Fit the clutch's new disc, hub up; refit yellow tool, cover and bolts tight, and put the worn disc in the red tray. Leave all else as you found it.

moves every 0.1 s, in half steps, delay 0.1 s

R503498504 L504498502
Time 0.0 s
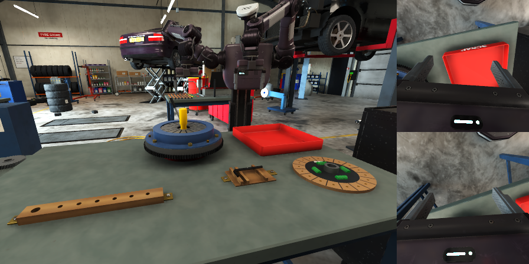C517 R484522503500600500600500496110e458433571 L558515483500600500600500496110e616414534

R503494504 L504494502
R502482501e502482496 L501482503e496486498
R502464501e501466494 L501466503e495470496
R503452504e502456496 L503454504e496460498
R503448504e503454499 L503448504e497458501
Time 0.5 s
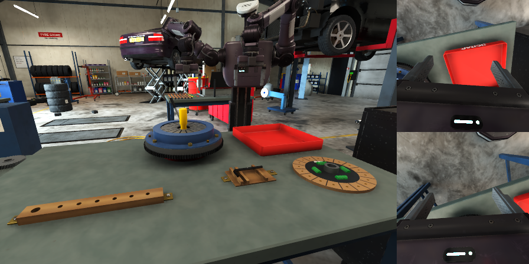C517 R484516503500600500600500496110e459430571 L558510483500600500600500496110e616411534

R501452503e502456496 L504450502e498460499
R502456501e502458496 L502456501e497462496
R504462502e501460494 L501464503e495464496
R504462502e500460496 L501462503e495464496
R501458503e500460496 L504460502e497462496
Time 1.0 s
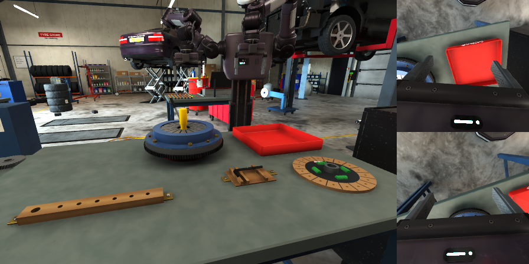C517 R484503503500600500600500496110e459416572 L558496483500600500600500496110e616397534

R501464503e498462495 L504464502e495464496
R503478504e499470493 L503478504e495472493
hold
hold
hold
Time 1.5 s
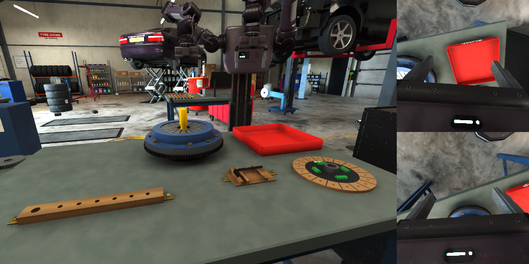C517 R484498503500600500600500496110e458409571 L558491483500600500600500496110e616390534

hold
hold
B501499500
B503495502
L502498501 B506489504
B510482507
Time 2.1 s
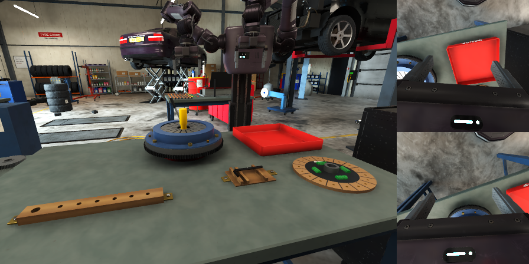C517 R484498503500600500600500496110e458410571 L558491483500600500600500496110e615391533

B514475509
B518470511
B521465513
B524461515
B526456516
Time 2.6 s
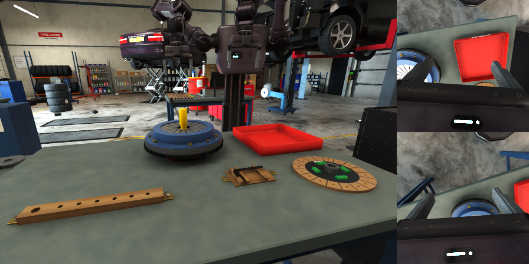C517 R472498491500600500600500500110e444410558 L547491474500600500600500500110e602391527

B528453517
B529451518
B531448520
B532446520
B533446520
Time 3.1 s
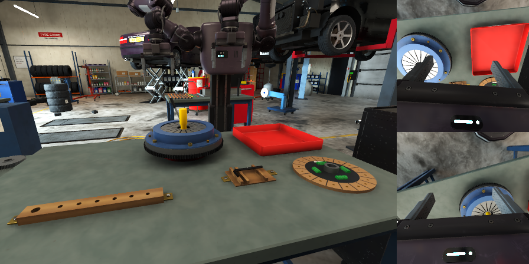C517 R453498469500600500600500507110e420410534 L528491457500600500600500507110e580391514

B533446520
B532446521
B531447520
B530449519
B529452517
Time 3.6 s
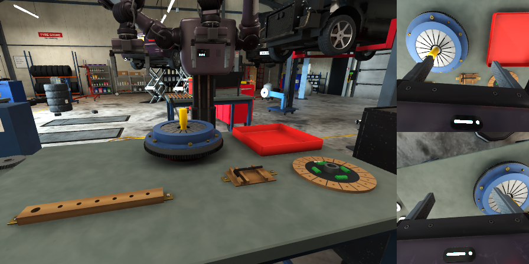C517 R432498442500600500599500515110e394410504 L508491435500600500599500515110e556391497

B526456516
B524460515
B521464514
B519469512
B515475510
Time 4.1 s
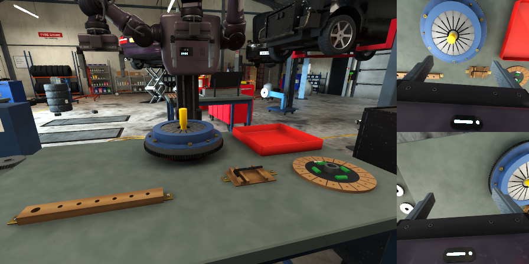C517 R416498418500600500598500521110e373410476 L493491416500600500598500521110e535390480

B512480507
B508486505
B504493503
hold
hold
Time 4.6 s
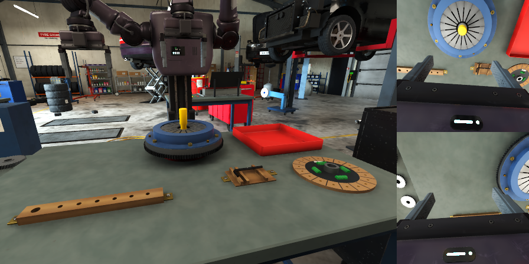C517 R412498410500600500597500523110e369410469 L488491410500600501597500523110e531390476

hold
hold
hold
hold
hold
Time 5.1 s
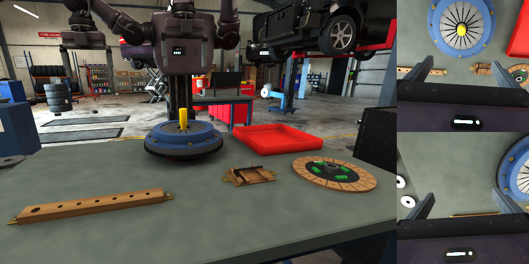C517 R412498410500600500597500523110e369410469 L489491410500600500597500523110e530391475

hold
hold
R502502501497492496460 L512510499500476500460
R499508497496484494460 L520522490500450500460
R498514495495478491460 L527532482500428500460
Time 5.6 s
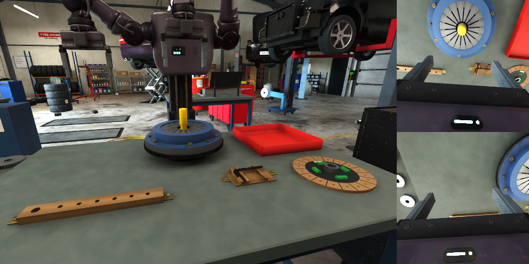C517 R412499410502600499596498528110e367411469 L490493410500600501593500536110e532392473

R499514493492472489500 L532536480500414500500
R501514494490470489460 L535538479498408499460
R502512496490470489460 L535538481498408499460
R500512496489470490460 L537538482500408500460
R500514496489470490460 L536538480500408500460
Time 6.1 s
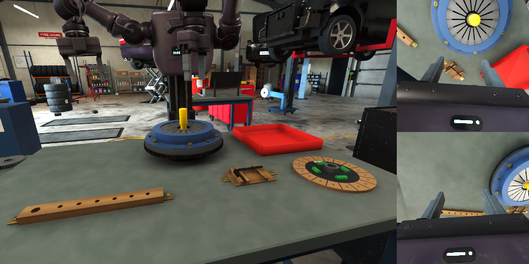C517 R412503407514599494584492553070e361419474 L499504403500600501536499593058e541401463

R501516494489472490460 L536540480498408499469
R499514493486472491460 L536540480498406499500
R498512495486472491471 L534540481498406499500
R497512496486472491500 L534538481498408499500
R497514496484472492500 L536538480500408500500
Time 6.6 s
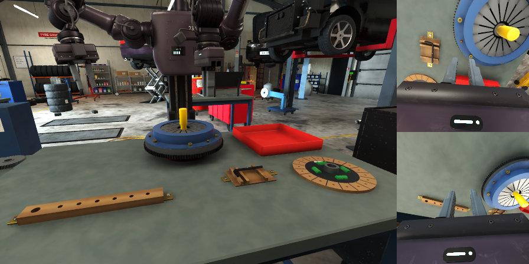C517 R411507405524596488568492573020e358424478 L507514397500600500457500590020e548411456

R500514496484472492500 L536538480500408500500
R500514496484472492500 L536538480498408499500
R498512495483472494500 L536540480498408499500
R498512495483472494500 L535540481500408500500e514548485
R500514496483474494500 L534538481499406502500e511548485
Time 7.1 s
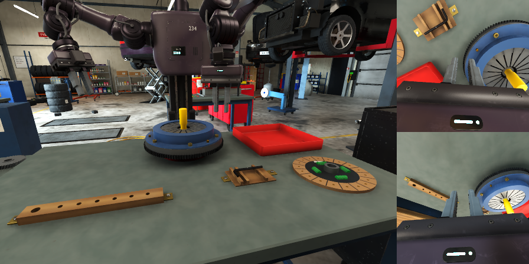C517 R411512402536591481542502591020e357424483 L518526390500600501401500514020e556427449

R500514496481474493500 L535538479498406499500e509550486
R499512493480474495500 L536538480498408499500e506550487
R499512493480474495500 L534538481500408500500
R500512496480474495500 L535538481500408500500
R498512495478476494500 L535540479500408500500
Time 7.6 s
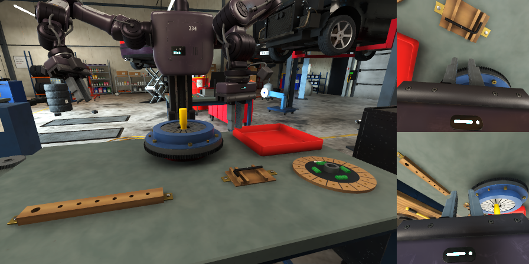C517 R410516400546586477521515597020e357424484 L526536385500600500422500437020e558438447

R498512495478476496500 L536540480500408500500
R500512496478476496500 L535538481498408499500
R500512496478478496500 L533536482498410499500
R499510497481482498500 L527530486500428500500
R498508499486486498500 L520522492500450500500
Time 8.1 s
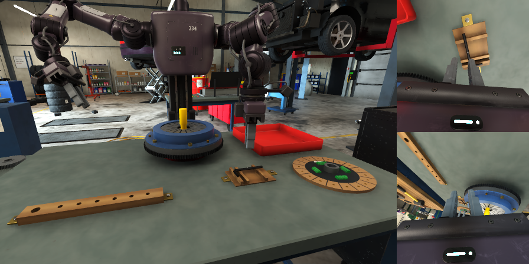C517 R409520398556577471498537593020e356426484 L537549378500600500507500400020e557455445

R500504500492492498500 L511510496498472499500
hold
hold
hold
hold
hold
